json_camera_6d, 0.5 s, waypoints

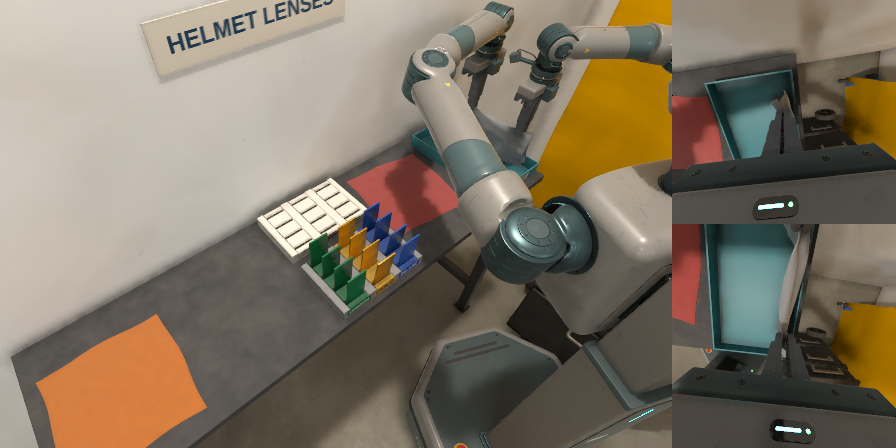R 531 -269 1168, 2 63 78, 77 -50 39, 8. L 421 -369 1254, 2 64 77, 77 -50 39, 2. Base. Camera 829, 1 -65 -76
{"right": {"position": [0.531, -0.269, 1.168], "rotation": [-0.635, -0.593, 0.495, 0.772, -0.501, 0.390], "gripper": 0.008}, "left": {"position": [0.421, -0.369, 1.254], "rotation": [-0.632, -0.591, 0.501, 0.774, -0.496, 0.393], "gripper": 0.002}, "base": [0.000, 0.000, 0.000]}

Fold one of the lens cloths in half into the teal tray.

{"right": {"position": [0.514, -0.247, 1.171], "rotation": [-0.636, -0.590, 0.499, 0.770, -0.535, 0.348], "gripper": 0.004}, "left": {"position": [0.403, -0.347, 1.256], "rotation": [-0.632, -0.591, 0.501, 0.773, -0.530, 0.349], "gripper": 0.001}, "base": [0.000, 0.000, 0.000]}
